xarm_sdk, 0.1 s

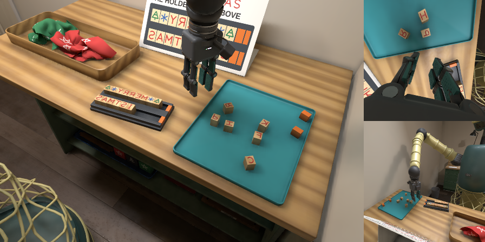R 724 -173 103, -1 0 -100, -100 3 1, 35. Base. Camera 395 -594 523, 38 57 -73, 84 -54 1
arm.set_servo_cartesian([723.9, -173.2, 103.4, 179.5, 0.0, -91.8])
arm.set_gripper_position(266)
base.move(0.0, 0.0, 0.0)

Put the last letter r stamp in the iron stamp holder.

arm.set_servo_cartesian([775.0, -194.2, 100.0, 179.9, -0.2, -102.3])
base.move(0.1, 0.0, 0.0)
